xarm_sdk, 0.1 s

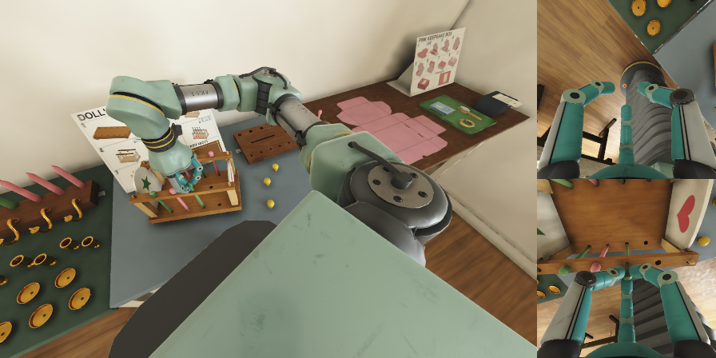R 436 -96 191, -2 1 -100, -94 -35 1, 8, tips 0 -11 145, 12 6 145, -10 6 145. L 339 368 321, 0 0 -100, 81 -58 0, 38, tips 0 27 146, 24 -14 147, -23 -14 147. Base. Head -46 54. Camera 76 -51 608, 40 -42 -81, -72 -70 0
right.set_servo_cartesian([435.8, -96.3, 190.5, 179.2, 0.8, -69.8])
right.set_gripper_position(48)
right.move_thumb(0.0, -10.8, 145.3)
right.move_index(11.7, 6.5, 145.1)
right.move_middle(-10.2, 6.2, 145.4)
left.set_servo_cartesian([339.0, 368.3, 320.6, 179.9, 0.1, 54.5])
left.set_gripper_position(229)
left.move_thumb(0.0, 27.4, 146.3)
left.move_index(23.7, -13.9, 146.5)
left.move_middle(-22.9, -13.5, 146.5)
base.move(0.0, 0.0, 0.0)
head.move(-45.8, 54.3)

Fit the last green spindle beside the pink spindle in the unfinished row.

right.set_servo_cartesian([436.2, -96.0, 176.0, 179.3, 0.8, -69.9])
right.set_gripper_position(0)
right.move_thumb(0.0, 5.2, 136.3)
right.move_index(-9.2, -4.6, 131.1)
right.move_middle(9.9, -4.9, 132.2)
left.set_servo_cartesian([338.9, 368.5, 320.5, 179.9, 0.1, 54.5])
left.set_gripper_position(231)
left.move_thumb(0.0, 27.8, 146.5)
left.move_index(24.0, -13.9, 146.6)
left.move_middle(-23.2, -13.8, 146.7)
